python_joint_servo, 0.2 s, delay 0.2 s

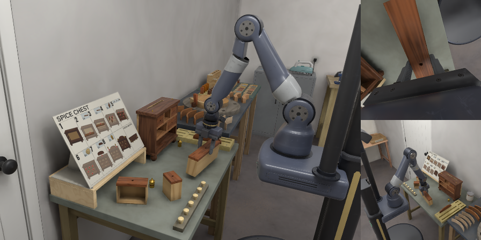R joints 1 44 112 -1 19 98, 418 -6 105, 8 0 -100, -99 15 -8, 47. Torso joints 537. Base. Camera 103 1152 685, 34 -88 -35, -92 -38 5
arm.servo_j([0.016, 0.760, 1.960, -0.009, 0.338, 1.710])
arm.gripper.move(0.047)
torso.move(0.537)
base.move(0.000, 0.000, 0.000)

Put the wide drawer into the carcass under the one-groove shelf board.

arm.servo_j([0.088, 0.783, 2.121, -0.045, -0.328, 1.681])
arm.gripper.move(0.035)
